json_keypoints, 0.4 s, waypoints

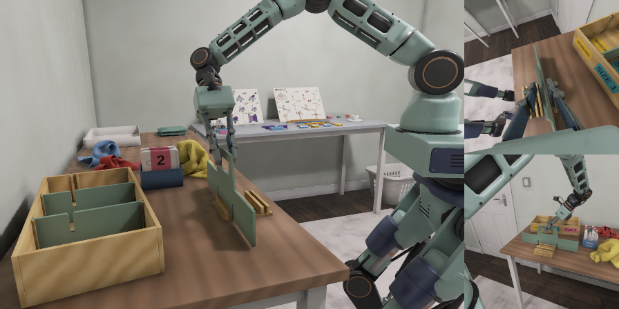R 541 157 147, -27 58 -77, 91 41 -1, 26. Base. Camera 424 890 328, 13 -96 -24, -99 -13 -2
{"arm": {"points": [573.3, 86.7, 239.4, 520.5, 147.1, 147.3, 562.5, 165.9, 147.0]}, "base": [0.0, 0.0, 0.000]}

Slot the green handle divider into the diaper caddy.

{"arm": {"points": [573.3, 86.6, 239.5, 532.1, 152.1, 147.3, 551.0, 160.6, 147.2]}}
